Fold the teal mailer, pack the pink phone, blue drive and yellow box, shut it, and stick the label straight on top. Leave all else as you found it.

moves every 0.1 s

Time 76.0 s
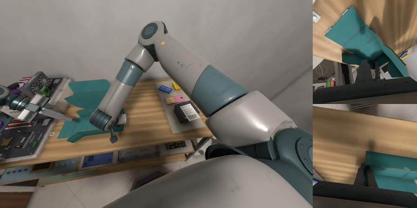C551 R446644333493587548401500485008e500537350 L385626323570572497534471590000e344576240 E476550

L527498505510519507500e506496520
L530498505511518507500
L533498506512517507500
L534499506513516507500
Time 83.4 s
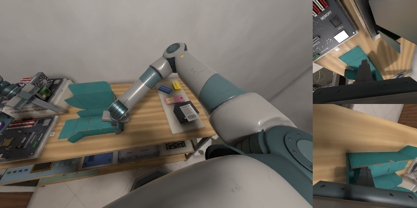C551 R430652332456587521410458486000e522557361 L355629342552585504517486598000e350570260 E476550

L522511529491480497500
L524512527491480496500e514506523
L526514527491481496500
L531521527494487497500
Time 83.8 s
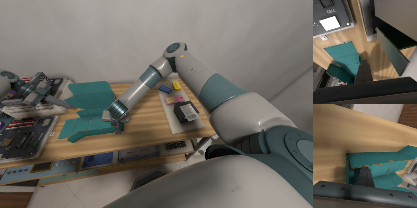C551 R430651332456587521410458486000e522557361 L363633353555583507491498600000e355572268 E476550

L537529526497493499500
L542539520
L540541513
L528531506
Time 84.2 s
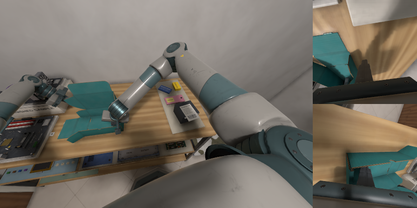C551 R430651332456587521410458486000e522556361 L377646360555583507485501599000e361579273 E476550

hold
L503502500
hold
hold
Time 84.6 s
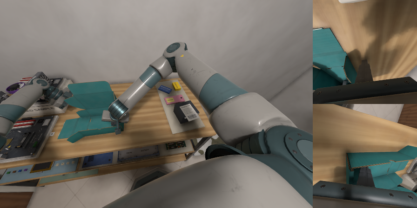C551 R430651332456587521410458486000e522557361 L380650361555583508485500599000e362582273 E476550

hold
hold
L500500500
hold
L500500500
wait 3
L494500488500500504500e490496489
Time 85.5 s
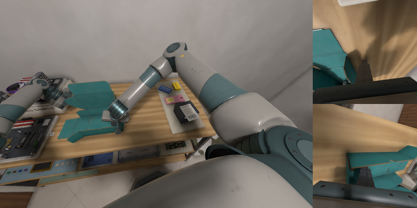C551 R430651332456587521410458486000e522557361 L380650361555583508485500599000e362582273 E476550

L488500476499500509500e480493475
L486500465499500512500e473491465
L492500463500501512500e474491463
L500500463503504510500
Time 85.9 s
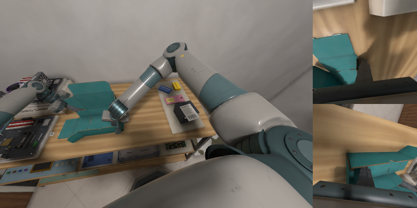C551 R430651332456587521410458486000e522556362 L376650351544590507485499599000e353579261 E476550

L506499466507508508500
L509499475511512506500
L509499484513515505500
L509499490514516505500
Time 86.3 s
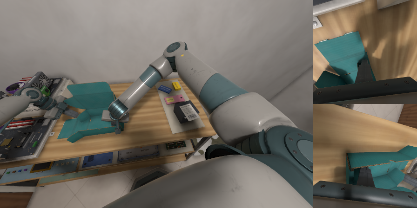C551 R430651332456587521410458486000e522556362 L378650341536592514499486599000e346578248 E476550

L509499492514516506500
L509499493514516508500
L512499494513516510500
L513499496512516512500
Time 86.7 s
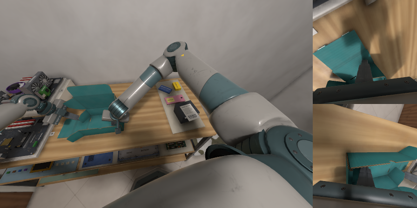C550 R430651332456587521410459486000e523556362 L381650338533592524519469593000e344578239 E476550

L513501497511516514500
L509501497510516515500
L508501497509516515500
L508500497508516515500e499494501
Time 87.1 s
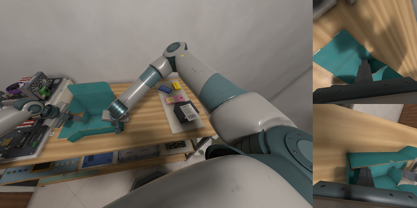C551 R430651332456587521410458486000e522556362 L384650337522592531542462582000e342578236 E476550

L510499498507516515500e500496503
L512498499506517515500e501496507
L516499500504517515500
L522500505499516513500
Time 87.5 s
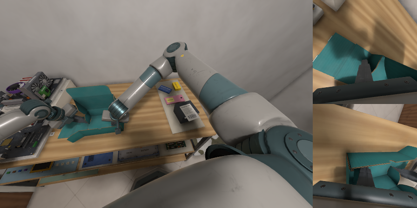C550 R430651332456587521410458486000e522556362 L387650336513593535565466568000e342576237 E476550

L529501510493515512500
L529501517488514512500
L526501521486514511500
L517500516490510508500
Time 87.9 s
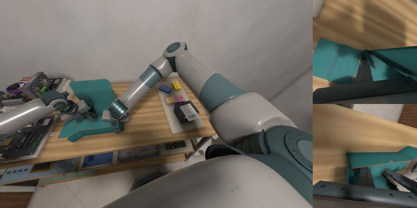C550 R430651332456587521410458486000e522556362 L396650341505597523580482558000e348576254 E476550

hold
hold
hold
hold
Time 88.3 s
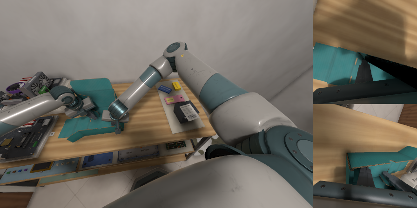C551 R430651332456587521410458486000e522556362 L398650343502598518583488555000e351575259 E476550

R502513499 L496500496502496498500
R502514499 L491499490505493495500
L486499487508490493500
L482499487509489492500
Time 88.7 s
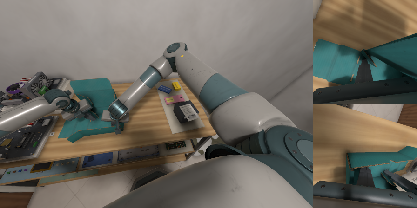C550 R429651332456587521410458486000e522557362 L396650340505597524578481559000e347576252 E476550

L478499490509490492500
L474499490508491493500
L466498482505498498500e487493461
L460497472501505504500e487486462
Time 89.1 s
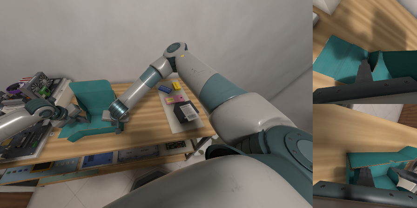C550 R429651332456587521410458486000e522557362 L386650336510593535570469564000e342577237 E476550

L457498463498509508500
L459499459497511509500
L465500454497511510500
L473501451497511510500
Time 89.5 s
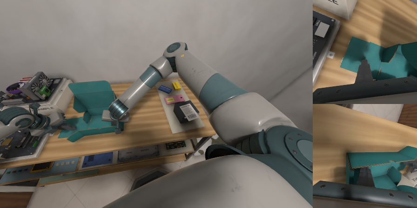C550 R430651332456587521410458486000e522556362 L371649321504595532580478555000e338571222 E476550

L487501446497509508500
L501500445498507506500
L516500447
L528500452499502502500
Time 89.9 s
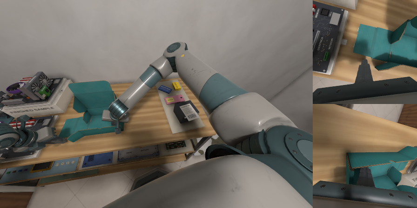C550 R430651333456587521410458486000e522556362 L370649301498595530587487548000e337568206 E476550

L540500466e500499489
L549501482e499505510
L549501507
L543502524
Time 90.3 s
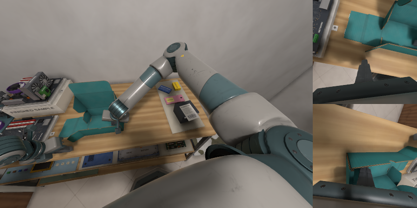C550 R429651333456587521410458486000e522557362 L385650294498596530587487547000e337569207 E476550

L528502523
L511501513
L491500508
L477499511
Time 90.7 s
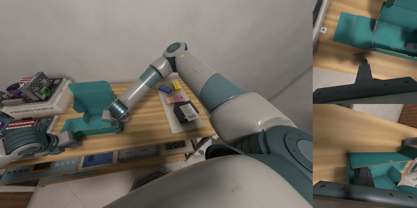C550 R429651332456587521410458486000e522557362 L391650300498596529587488547000e338573217 E476550

L473499519500500499500
L476499526500500498500
L484500532500500494500
L493500535499500489500
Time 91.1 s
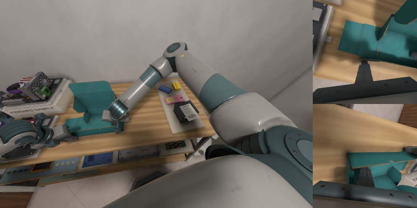C550 R429651333456587521410458486000e522557362 L383650308501596528587485547000e338572218 E476550

L504499536496501486500e503500528
L513499534493501487500
L521500529489502490500
L525501523486503493500
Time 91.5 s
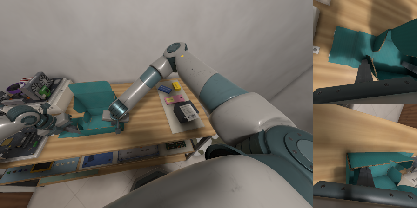C550 R430651333456587521410458486000e522557362 L386651320517596520584475548000e340573230 E476550

L530501514485503499500
L534500506484503506500
L535501494486502511500
L531501487488502513500
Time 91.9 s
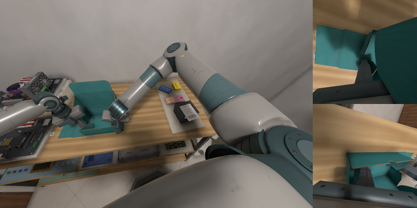C550 R430651332456587521410458486000e522557362 L397651323514599500586487549000e346574250 E476550

L520501487492501510500
hold
hold
hold
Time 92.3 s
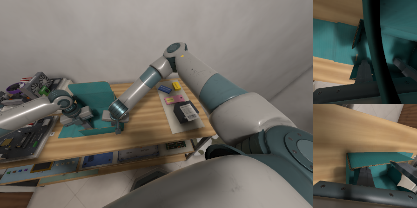C550 R429651332456587521410458486000e522557362 L402651320506600494587498549000e348573256 E476550

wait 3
L501501500
hold
hold
L493500505503500495500e495499490
L484499510507500491500e489500476
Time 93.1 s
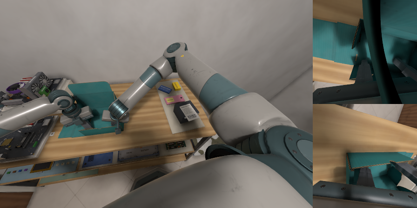C550 R429651332456587521410458486000e522557362 L402651320507600494588496548000e348573255 E476550

L474499511511499489500e485500464
L471499507512498490500
L471499500513497492500
L471498496513498494500
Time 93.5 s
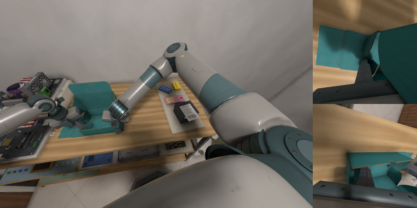C550 R430652332456587521410458486000e522557362 L392651323520598509585478548000e343574241 E476550

L465496498508503500500
L455494503501509506500
L449494505496513510500
R502514499 L447496503494514512500
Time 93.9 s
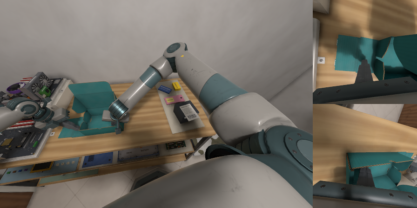C550 R429652333456587521410458486000e522557362 L376649323517598512589479540000e340572235 E476550

L446499499494514512500
L445500498494514512500e501490511
L445500496494514512500e501490511
L449500497494513512500
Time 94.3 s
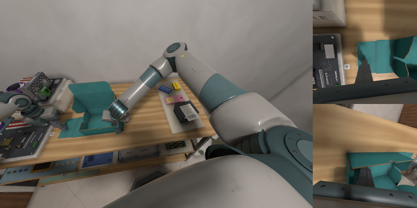C550 R430651332456587521410458486000e522557362 L356649322504600503597495524000e341568238 E476550

L465500498496509508500
L484500499
L496499500500501502500
hold
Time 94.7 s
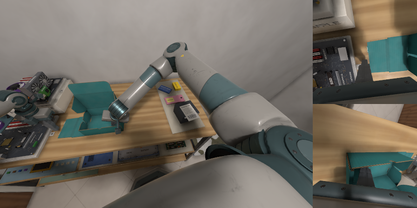C550 R430651332456587521410458486000e522557362 L347649322498600499599503516000e341567239 E476550

hold
L501500500
hold
L501505502500501500500
L501513504500502500500
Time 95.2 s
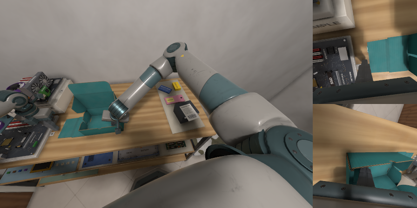C550 R430651332456587521410458486000e522557362 L347649322497600499599503516000e341567239 E476550

L501516505
L500511504
hold
hold
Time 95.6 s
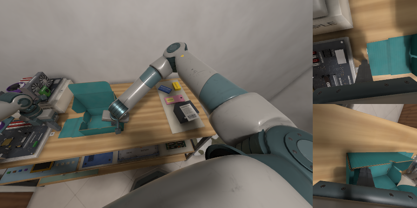C550 R429651333456587521410458486000e522557362 L347653323497600499599503514000e341569241 E476550

L504502502
L511502503
L515502503
hold
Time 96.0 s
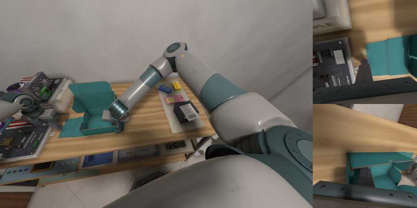C550 R430651333456587521410458486000e522557362 L349653324496600499599504514000e342569241 E476550

hold
L509502501500501499500
L508501501
L509498501
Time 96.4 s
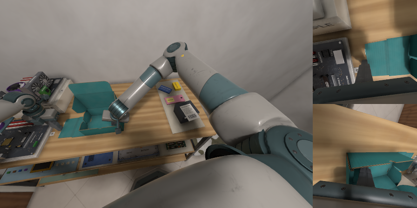C550 R430651333456587521410459486000e523556362 L350653324495600499599506514000e342569242 E476550

L509494501
L509490501
L510486502
L511485502
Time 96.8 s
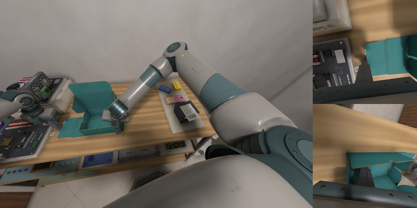C550 R430651332456587521410459486000e523556362 L350650323494600499599506514000e342568241 E476550

L513485502
L512486502
L513487502
L514487502
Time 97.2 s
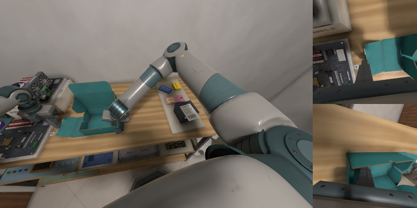C550 R430651333456587521410458486000e523556362 L352645324494600499599506514000e342566241 E476550

L515488502e500494502
L516490502e500493503
L516492502e501495505
L517494503
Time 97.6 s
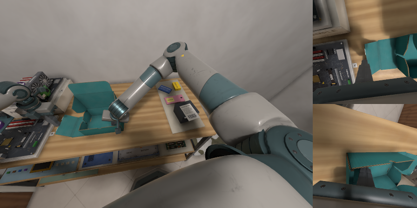C550 R430651333456587521410458486000e523556362 L355640324495600499599505514000e341563242 E476550

L518497503
L520500503
L518502503
L510501501
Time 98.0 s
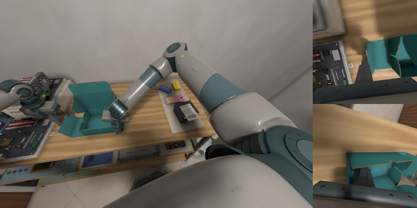C550 R429651332456587521410458486000e522557362 L361639325496600499599504514000e342563244 E476550

hold
L502500500
hold
hold
L511493500507499497500
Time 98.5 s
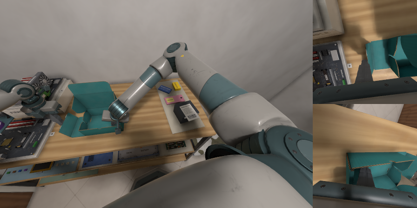C550 R429651332456587521410458486000e522557362 L362639325496600500599504514000e342563244 E476550

L522485501514499493500
L531475502519499491500
L536470504519499489524
L536473505517498486500
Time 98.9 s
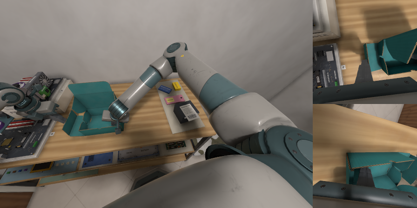C550 R430651332456587521410458486000e522557362 L371631326505598520599492515000e339563233 E476550

L533480505514498483540
L528491505511498481524
L526498505509499480524
L525506504507499478500
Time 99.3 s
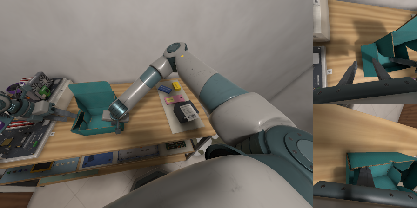C550 R430651333456587521410458486000e523557362 L381627328525590535594469515062e338565223 E476550

L530511505505500477503
L533515505503500480500e502516497
L534517505502500486500
L526517504500500499500
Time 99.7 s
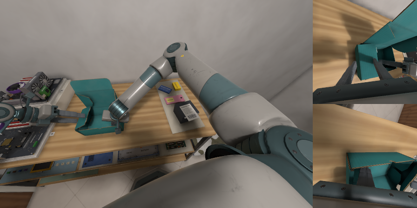C550 R430651333456587521410458486000e522557362 L392631329546579540583445513065e338571221 E476550

L514516502498501512500
L504515500497501520500
L500515498496500522492
L498516497497500522500
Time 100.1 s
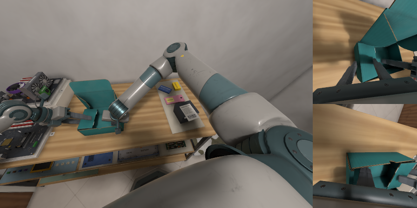C550 R429651332456587521410458486000e522557362 L395637329531588537592462513057e339571228 E476550

L496517497498500523492
L493517495500499523500
L492516494502499522485
L491513490507498518500
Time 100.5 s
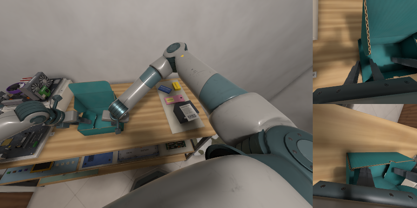C550 R429651332456587521410458486000e522557362 L393642328504593537598489515034e340572235 E476550

L493508489512499513500
L495504491510500508500
L496502494505500504481
hold
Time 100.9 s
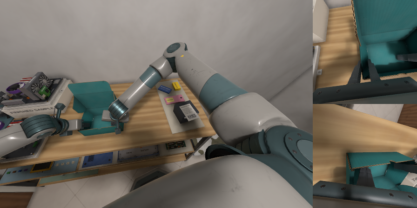C550 R429651332456587521410458486000e522557362 L392644325494587548599499514020e340575231 E476550

hold
hold
L498500499499500500491
hold
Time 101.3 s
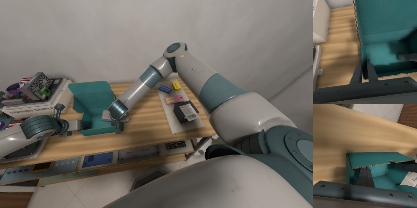C550 R429651332456587521410458486000e522557362 L392644325493587549599499515015e340575230 E476550

hold
L499500499499500501494
L499500499499500500494
L500500499e500496503
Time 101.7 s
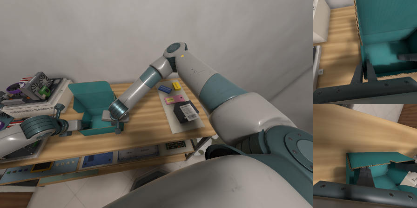C550 R429651332456587521410458486000e522557362 L392644325493587548599500515012e340575230 E476550

hold
hold
hold
hold
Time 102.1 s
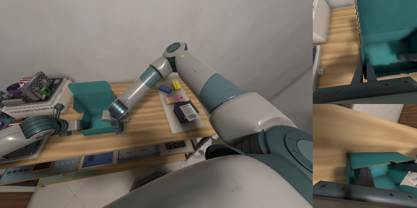C550 R429651332456587521410458486000e522557362 L392644325493587548599500515011e340574230 E476550

R500491501 L501500499
R497469502e497471499
R486451503499498498500e491454496
R474445502498495497500
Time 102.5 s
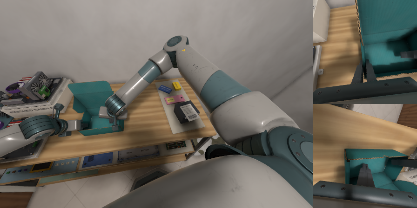C551 R428643333457588520410459486000e522548361 L392644324493587548599499515010e340574229 E476550

R462453501496492496500 L501500499500500500497
R453460500494490495500
R446473498493489494500
R442485496493488494500
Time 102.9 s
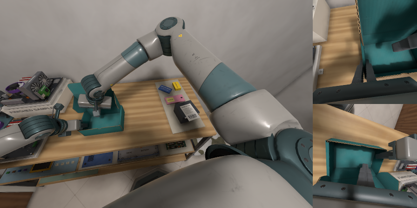C551 R412627333462592510409465478000e512535356 L392644324493587548599499515009e340574230 E476550

R442499494493489495500
R449508494494490496500
R467509495
R486505497499497499500
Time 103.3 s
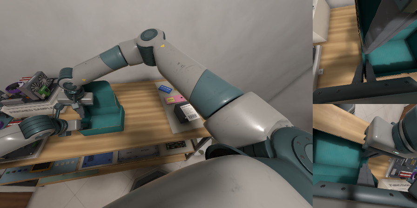C551 R393628331467594498410468469000e496542348 L392644324493587548599499515009e341574230 E476550

hold
hold
hold
L501499499500500500500
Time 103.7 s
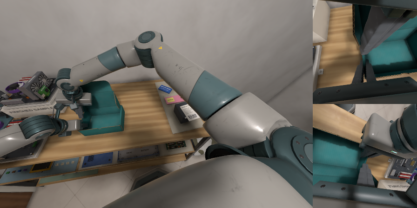C551 R392629331467595498411468468000e495543348 L392644324493587548599500515009e341574230 E476550

hold
R501500500
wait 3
R502504499
R502508499
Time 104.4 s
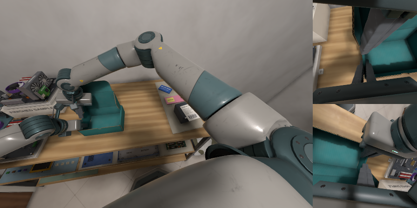C551 R392629331467594498411468469000e495543348 L392644324493588548599500515009e341574230 E476550

R502512499
R501512499
R501512499501501500500
R501513499 L502499500
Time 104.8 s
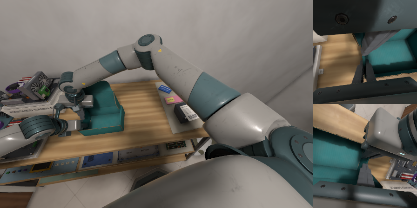C551 R392633331467594498411468469000e495545348 L392644324493588548599500515008e340574230 E476550

R502518499
R501522499
hold
R501522499
